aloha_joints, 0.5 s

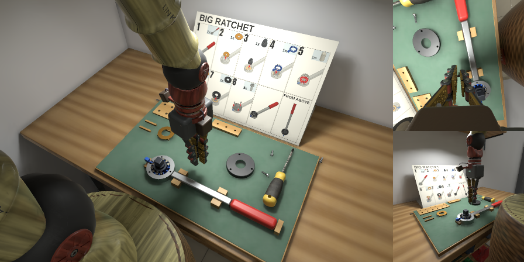R joints 3 -11 47 120 -2 24 103, 365 -19 85, 0 -2 -100, -97 24 -1, 6. Torso joints 265. Camera 18 -244 654, 56 35 -75, 47 -88 -6
[0.047, -0.193, 0.820, 2.087, -0.037, 0.420, 1.803, 0.05, 0.265]

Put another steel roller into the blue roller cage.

[-0.152, -0.241, 0.840, 2.166, 0.002, 0.382, 2.113, 0.00, 0.265]
